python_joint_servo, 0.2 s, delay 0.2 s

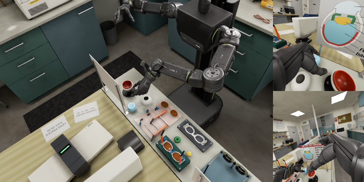R joints 24 73 16 132 87 -48 70, 439 -225 358, 34 84 -42, 90 -17 39, 81, tips 13 -10 103, 18 89 104, 3 90 105, -11 90 102, -24 88 86. L joints 93 30 -100 106 31 -72 150, 614 31 105, 50 -54 -68, -73 -68 0, 35, tips 13 -7 105, 13 -72 106, 5 -37 62, -9 -34 55, -18 -33 50. Torso joints 693. Base. Camera 924 672 1021, -28 -54 -79, -79 59 -13
right.servo_j([0.426, 1.271, 0.274, 2.296, 1.526, -0.840, 1.215])
right.gripper.move(0.081)
right.move_thumb(0.013, -0.010, 0.103)
right.move_index(0.018, 0.089, 0.104)
right.move_middle(0.003, 0.090, 0.105)
right.move_ring(-0.011, 0.090, 0.102)
right.move_little(-0.024, 0.088, 0.086)
left.servo_j([1.618, 0.529, -1.743, 1.859, 0.549, -1.259, 2.627])
left.gripper.move(0.035)
left.move_thumb(0.013, -0.007, 0.105)
left.move_index(0.013, -0.072, 0.106)
left.move_middle(0.005, -0.037, 0.062)
left.move_ring(-0.009, -0.034, 0.055)
left.move_little(-0.018, -0.033, 0.050)
torso.move(0.693)
base.move(0.000, 0.000, 0.000)

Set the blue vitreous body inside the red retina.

right.servo_j([0.427, 1.273, 0.273, 2.295, 1.526, -0.840, 1.216])
left.servo_j([1.591, 0.586, -1.767, 1.851, 0.533, -1.378, 2.713])
left.gripper.move(0.043)
left.move_thumb(0.013, -0.001, 0.104)
left.move_index(0.013, -0.077, 0.105)
left.move_middle(0.005, -0.037, 0.063)
left.move_ring(-0.009, -0.033, 0.056)
